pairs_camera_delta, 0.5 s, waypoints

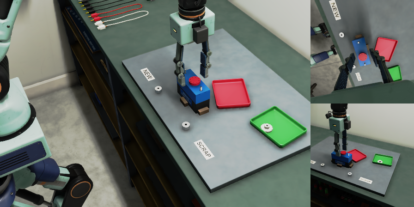R 102 -81 1048, 8 74 67, 90 -35 27, 57. Base. Camera 761, -7 -74 -67

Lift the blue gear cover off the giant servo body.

position x=+1 y=+15 z=+13 rotation rx=+0.0 ry=-0.1 rz=-0.2 | base forward=+0 left=+0 turn_left=+0.0
